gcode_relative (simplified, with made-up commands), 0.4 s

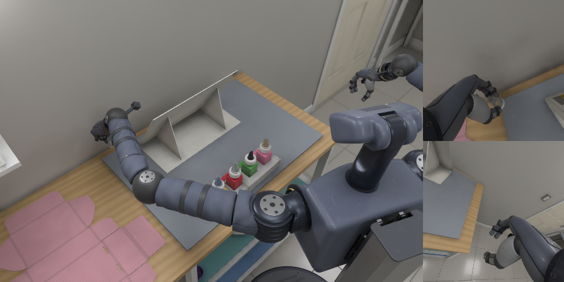R 490 -350 1113, 0 0 -100, 99 10 0, 40, tips 15 19 124, 24 74 125, 6 75 125, -10 40 66, -22 39 59. L 661 592 984, 1 0 -100, -83 -57 -1, 17, tips 15 -31 124, 24 -63 125, 6 -61 125, -9 -40 59, -21 -40 53. Base. Camera -320 514 1985, 64 -21 -74, -31 -95 1

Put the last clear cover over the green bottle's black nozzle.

T2 G91 G1 X-12.7 Y-13.7 Z93.9 A-0.3 B-0.3 C-3.0 S1.6
T2 M100 (ring) -0.9 -0.9 -1.5
T2 M100 (little) -0.4 -1.0 -0.8
